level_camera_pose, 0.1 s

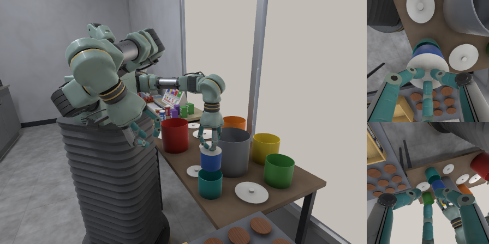R -107 225 504, 33 86 38, 19 -45 87, 28, tips 0 -22 146, 19 11 147, -19 11 147. L 100 370 716, -1 100 -3, 78 3 63, 14, tips 0 14 145, 13 -7 145, -13 -8 145. Base. Camera 589, -1 34 94, 100 3 0
R473556376533586538519455587028t500500500i500500500m500500500 L525593429499600497578503563014t500500500i500500500m500500500 B500500500

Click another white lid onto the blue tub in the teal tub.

R473556376533587538519455587029 L524597427500600496578503563015t500477486i470518475m529516478
